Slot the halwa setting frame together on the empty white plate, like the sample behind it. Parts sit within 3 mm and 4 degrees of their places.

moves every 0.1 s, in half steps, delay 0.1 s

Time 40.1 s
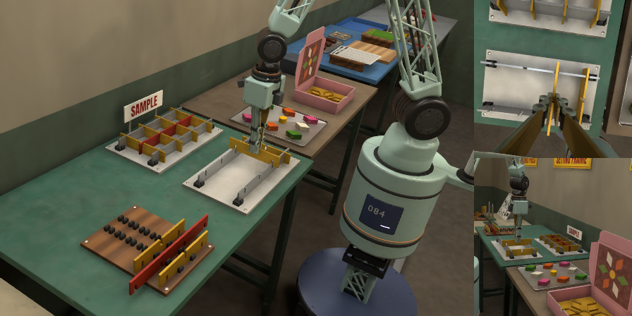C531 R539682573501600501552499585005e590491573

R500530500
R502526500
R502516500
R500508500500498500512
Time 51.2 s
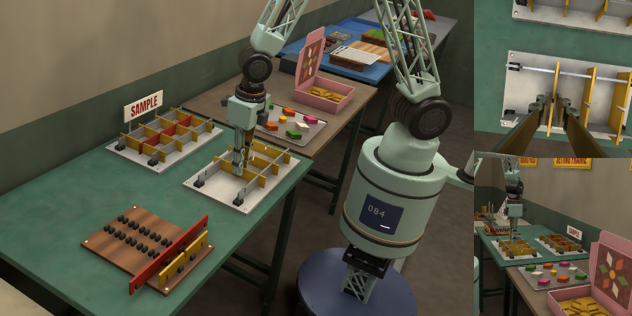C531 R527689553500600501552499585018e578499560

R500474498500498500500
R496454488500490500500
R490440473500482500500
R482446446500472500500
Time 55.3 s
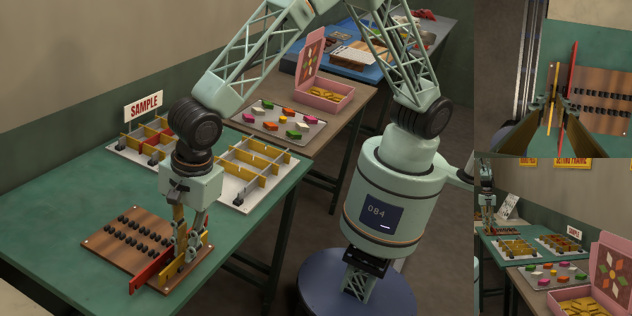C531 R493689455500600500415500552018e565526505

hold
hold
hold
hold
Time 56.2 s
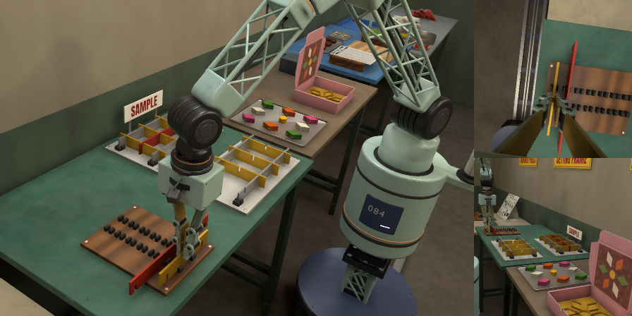C531 R493687455500600500415500552005e566525506

R504432512502510500500
R506432525502518500500
R513444547500528498500
R517460564500536498500
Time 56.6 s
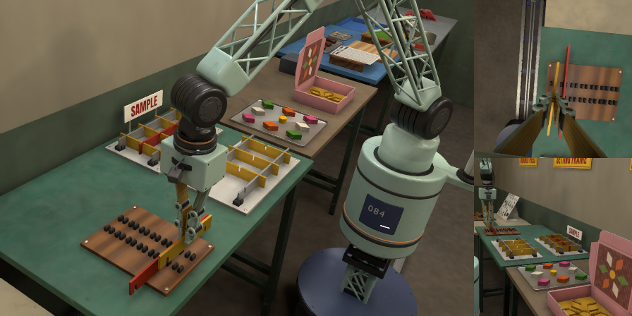C531 R493675457500600501418499558005e571518510

R521478574500538498500
R521484576502538498500
R521494578504538497500
R522496580504538497500
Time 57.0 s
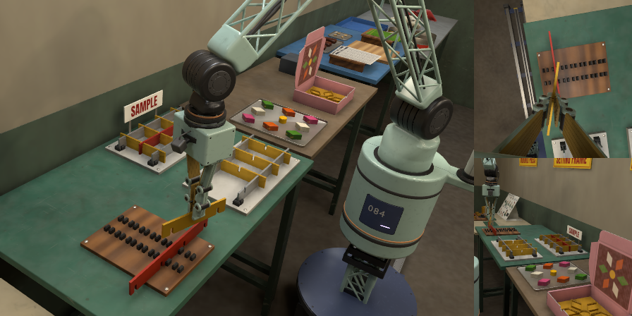C531 R497669471500600499437501577005e576510520

R524500579502538500500
R524498579502538500500
R523498577504538499500
R521498578504538497500
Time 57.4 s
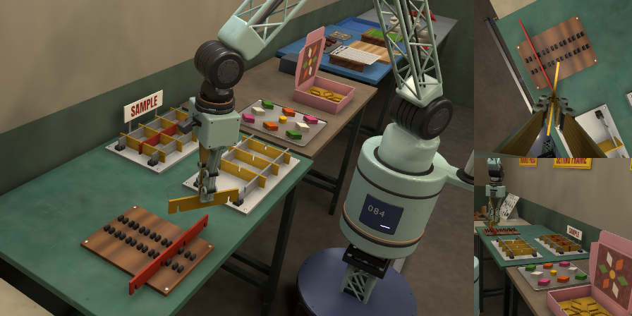C531 R502669488500600499460501592005e580504529

R521500578504538497500
R521498578502538498500
R521498578502538500500
R522500580504538499500
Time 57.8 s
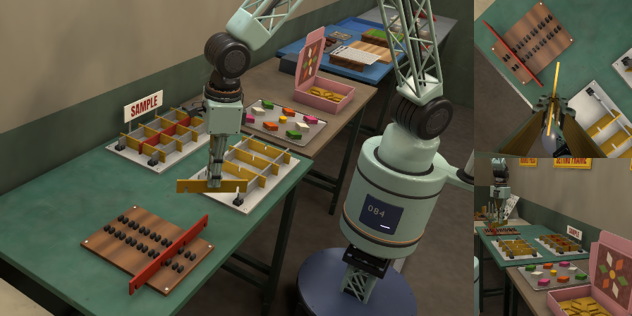C531 R507668504500600499487501599005e583500538

R522500580504538499500
R523500577504538497500
R523502573502538498500
R518506568502538500500
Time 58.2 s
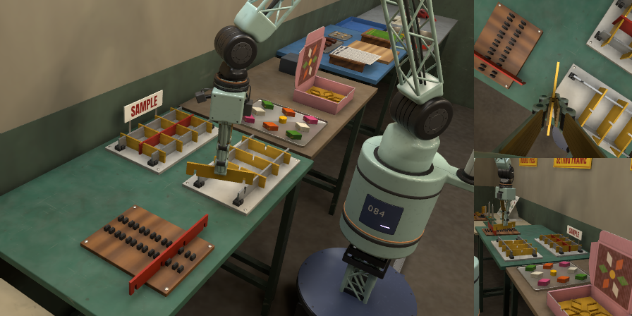C531 R512668522500600499519501598005e586495549

R514514557504538499500
R513520545504538499500
R508524529504532499500
R506526513502524500500
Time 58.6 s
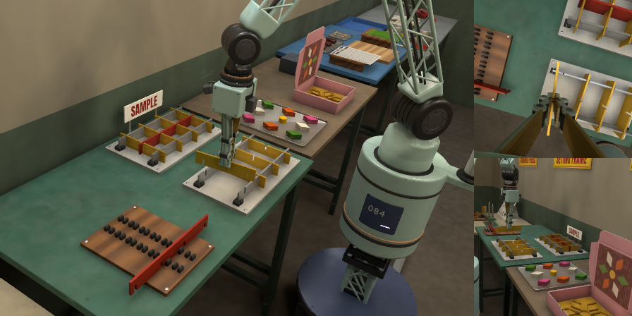C531 R515671533500600500542500591005e586495552

R500520502502514500500
R500514500
hold
hold
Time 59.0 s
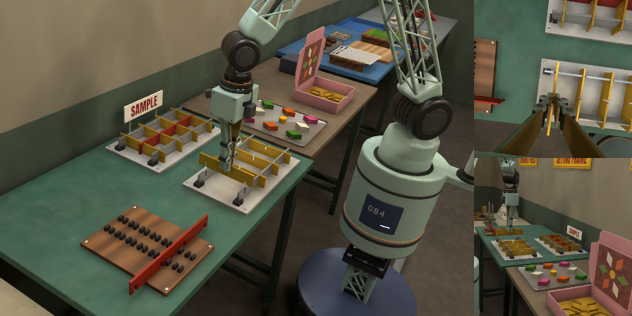C531 R515676534501600501553499585005e583496552

hold
hold
R500510500
R500522498
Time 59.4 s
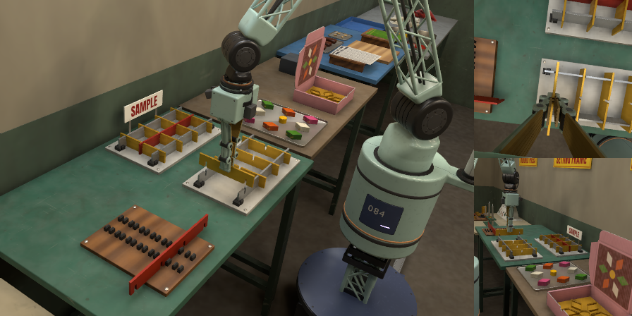C531 R515676534500600501552499585005e583496552

R500534498
R500534498
R500536500
R500534500
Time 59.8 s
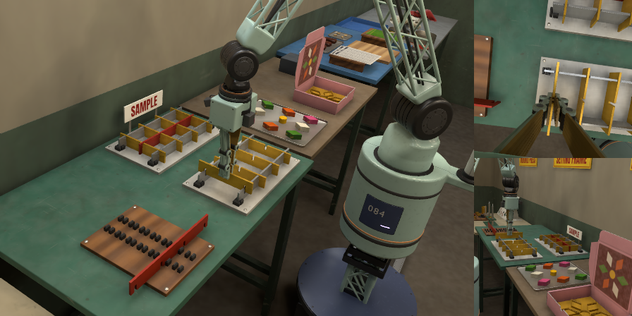C531 R515683534501600501552499585005e579499551

R502530502
R500526500
R500516500
R500508500500500500512
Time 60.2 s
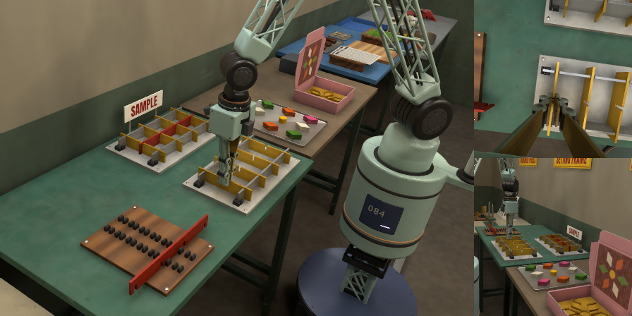C531 R516689534501600501552499585006e574503549

hold
hold
hold
hold
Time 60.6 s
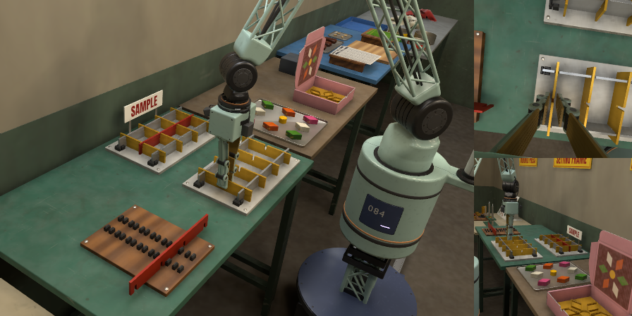C531 R516689534501600501552499585018e573503549

hold
R500498500
R500492500
R500482500
R498466498
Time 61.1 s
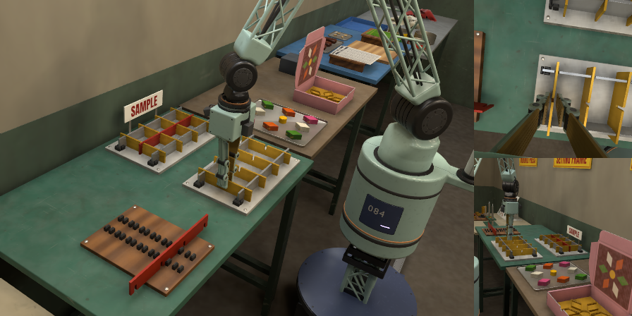C531 R516689534501600501552499585018e574503549

R497454492500498500500
R490450473500490500500
R481458452500480500500
R473470437500472500500
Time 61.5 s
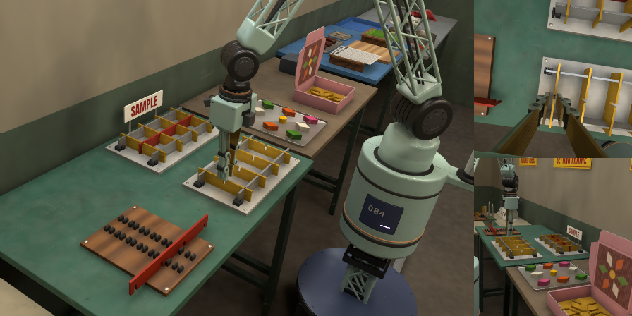C531 R514679531500600500548500588018e581498549

R470484432500464498500
R469494428500462498500
R469498428498462500500
R469500428498462500500
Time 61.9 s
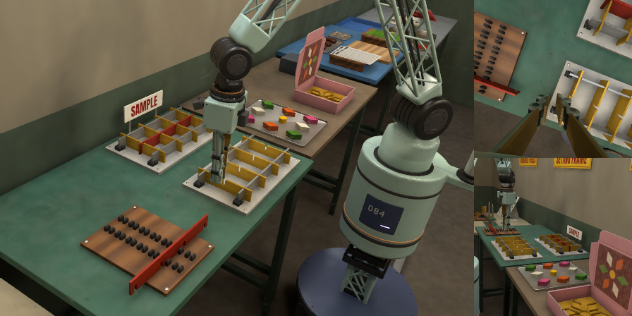C531 R509676518501600501528498596018e579501543

R469502428498462500500
R469502426496462501500
R472500429496462501500
R470500430496460503500
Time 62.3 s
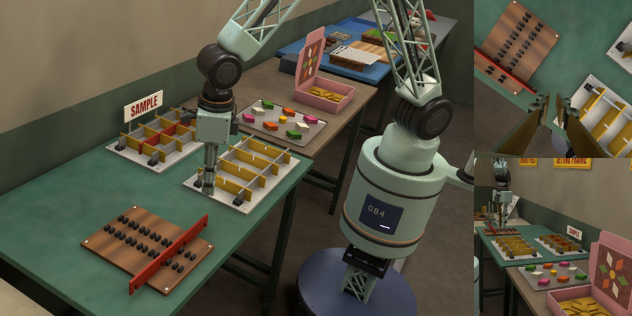C531 R502676501501600502497498600018e575506533

R469502428498460502500
R469502428498462500500
R469502428496464501500
R469500428496462501500
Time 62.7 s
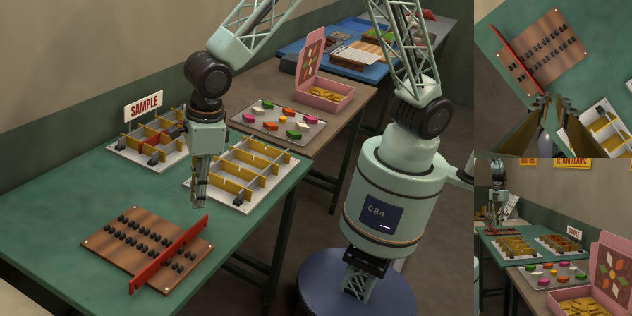C531 R495676486501600502469499595018e571512524

R469500428496462503500
R469502428498462502500
R472504429498462502500
R472504431498462500500
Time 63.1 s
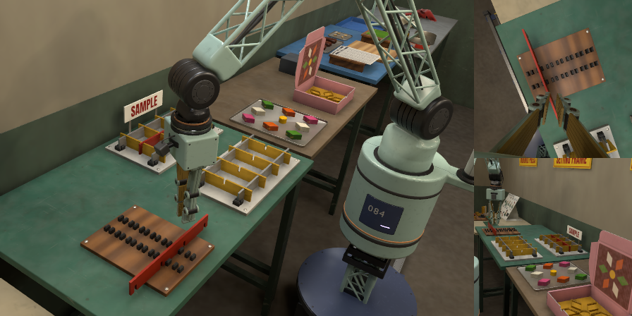C531 R490676473501600502447499585018e568517518

R473508439496462501500
R478512449496462501500
R482516458496464503500
R488520473498468502500
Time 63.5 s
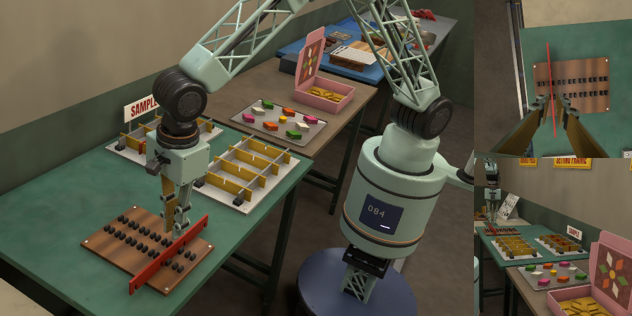C531 R484677460501600502426500567018e564524511

R494524487498474502500
R499518496
R500512500498496500500
R500506500
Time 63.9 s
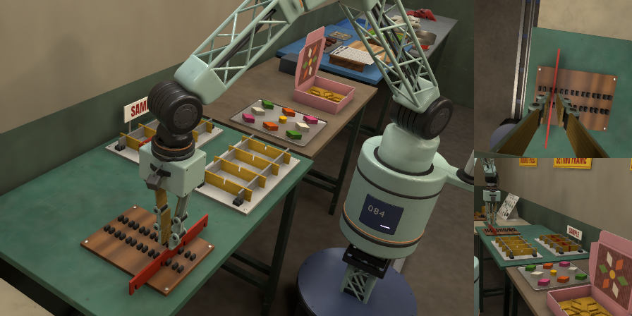C531 R483681456500600501415500552018e562527508

hold
hold
hold
R500512500
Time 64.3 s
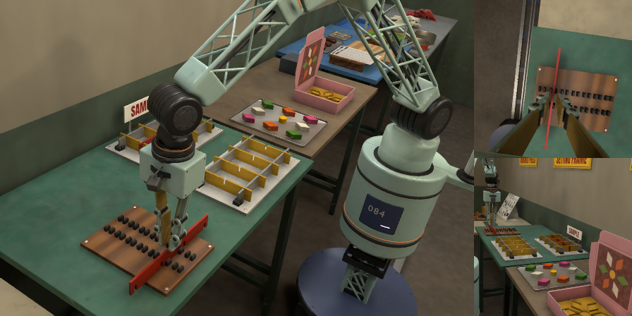C531 R483682456501600501415500552018e562528508

R500526498
R500534498
R502528500
R502516500
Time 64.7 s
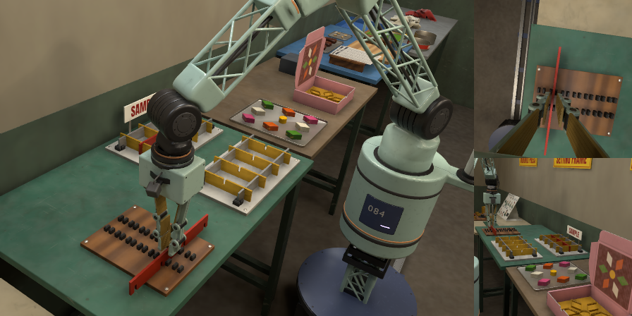C531 R483687456501600501415500552018e560530506

R500508500
hold
R500500502500500500482
hold
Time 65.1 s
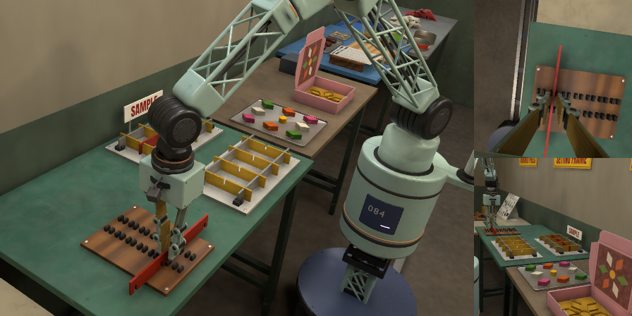C531 R483689456501600501415500552018e560531506

R500500500
hold
R500498500
R500484500
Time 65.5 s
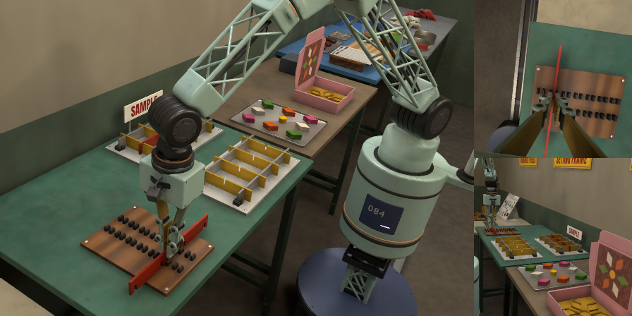C531 R483689456501600501415500552005e560531506

R500462500
R505430507
R509408521
R524416553
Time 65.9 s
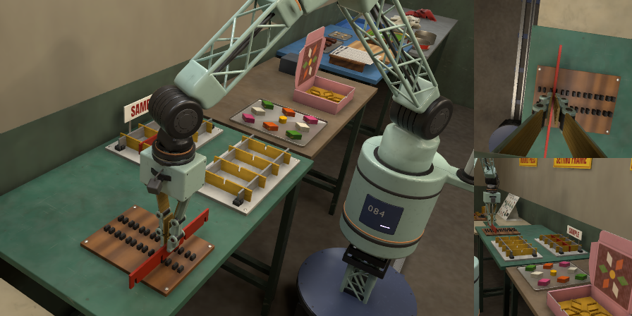C531 R483682457500600501415500552005e563527508

R536442582
R545472601
R550484606
R550494606
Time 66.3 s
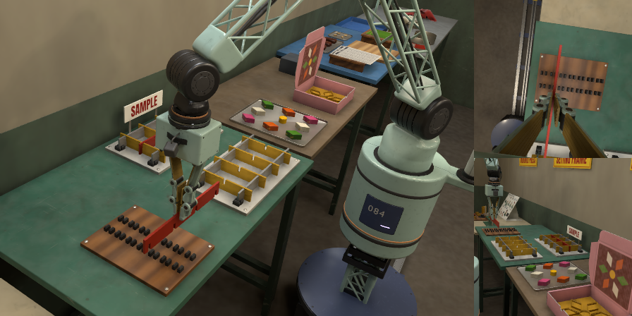C531 R490669471499600499415500552005e572513520

R550498608
R550500608504500497500
R550500608
R550498608
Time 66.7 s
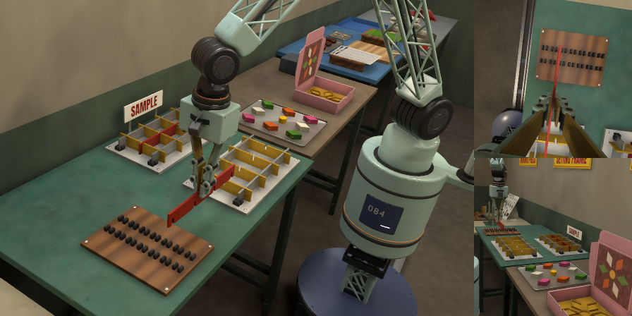C531 R502668496499600499415500552005e581502535

R548498608
R550498608
R550498608
R550498606
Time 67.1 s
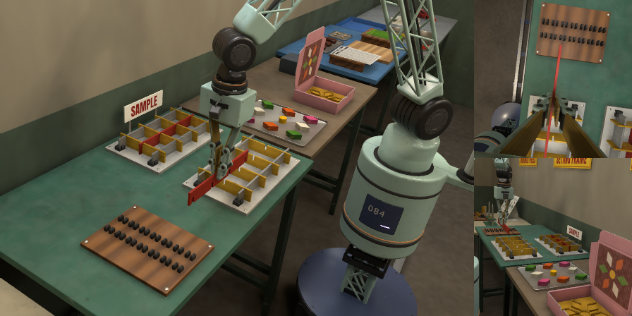C531 R511668516499600499415500552005e586496545

R548498608
R548498608
R548500608
R547504602
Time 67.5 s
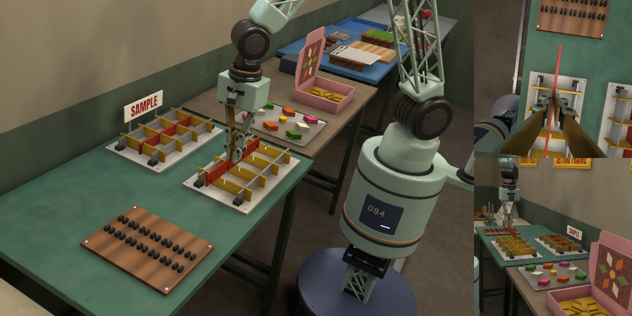C531 R521668538499600499415500552005e593491556

R544510595
R533522572
R521532549
R512532525
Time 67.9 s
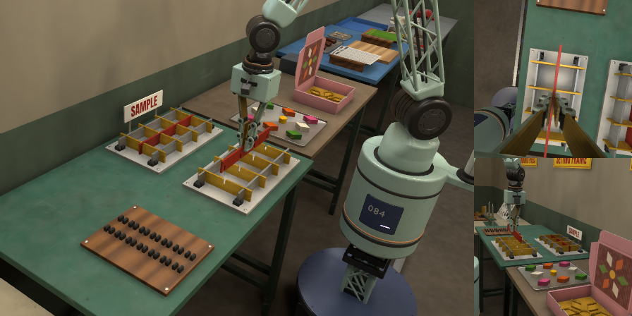C531 R530670557499600498415500552005e597488566

R503524510
hold
R500504500
hold
